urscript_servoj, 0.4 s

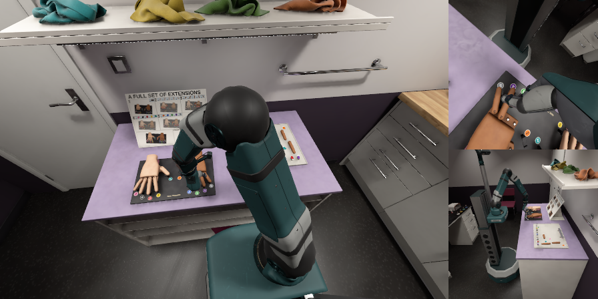R joints -38 27 122 31 -137, 409 228 86, 60 -5 -80, -79 7 -60, 0, tips 52 38 120, 21 48 121, 6 40 64. Torso joints 656. Base. Head -9 52. Camera 15 162 781, 61 -9 -78, -15 -99 0
servoj([-0.6588, 0.4657, 2.1345, 0.5399, -2.3945])
rq_move(255)
set_thumb([0.052, 0.038, 0.120])
set_index([0.021, 0.048, 0.121])
set_middle([0.006, 0.040, 0.064])
set_torso([0.656])
set_base([0.000, 0.000, 0.0000])
set_head([-0.1505, 0.9016])

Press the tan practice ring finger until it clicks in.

servoj([-0.6534, 0.5120, 2.0856, 0.5429, -2.4894])
set_thumb([0.052, 0.037, 0.120])
set_index([0.021, 0.047, 0.121])
set_middle([0.006, 0.040, 0.063])
set_head([-0.1479, 0.9008])
